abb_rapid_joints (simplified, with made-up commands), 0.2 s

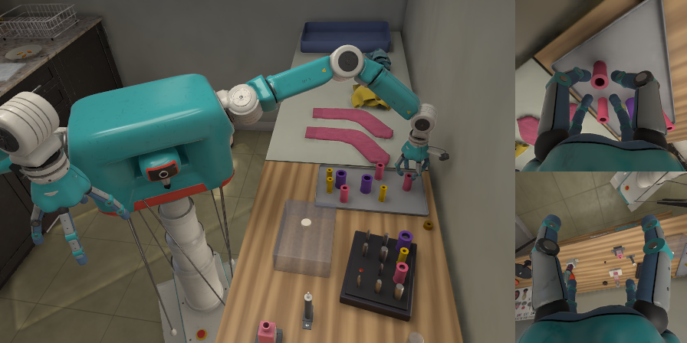R joints 118 42 -70 65 115 -115 -34, 468 -135 485, 0 0 -100, 0 100 0, 126, tips 0 -73 123, 72 0 123, 0 72 123, -72 0 123. L joints 62 107 -114 66 -45 55 -61, 218 776 84, -1 0 -100, 97 -25 -1, 42, tips 0 27 123, 28 0 123, 0 -28 123, -27 0 124. Torso joints 453. Base. Camera 989 54 969, -73 19 -66, 31 95 -8
T_ROB_R: MoveAbsJ [118.5,42.2,-69.6,65.0,114.6,-114.8,-34.4], v10, fine, tool0;
T_ROB_R: g_MoveTo 126.1;
T_ROB_R: Set_thumb [0.0,-72.6,123.2];
T_ROB_R: Set_index [72.4,0.0,123.3];
T_ROB_R: Set_middle [0.0,72.4,123.3];
T_ROB_R: Set_ring [-72.4,0.0,123.3];
T_ROB_L: MoveAbsJ [61.9,106.7,-113.6,66.3,-45.1,54.7,-60.9], v10, fine, tool0;
T_ROB_L: g_MoveTo 41.7;
T_ROB_L: Set_thumb [0.0,27.5,122.7];
T_ROB_L: Set_index [27.6,0.0,123.3];
T_ROB_L: Set_middle [0.0,-27.6,123.4];
T_ROB_L: Set_ring [-27.3,0.0,123.5];
Set_torso [453.1];
Set_base [0.0,0.0,0.0];

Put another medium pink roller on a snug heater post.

T_ROB_R: MoveAbsJ [118.5,42.2,-69.6,64.9,114.6,-114.8,-34.4], v10, fine, tool0;
T_ROB_L: MoveAbsJ [61.6,106.2,-113.7,65.9,-44.9,54.2,-60.4], v20, fine, tool0;
T_ROB_L: g_MoveTo 41.8;
T_ROB_L: Set_thumb [0.0,27.4,123.0];
T_ROB_L: Set_index [27.5,0.0,122.5];
T_ROB_L: Set_middle [0.0,-27.5,122.6];
T_ROB_L: Set_ring [-27.2,0.0,123.5];
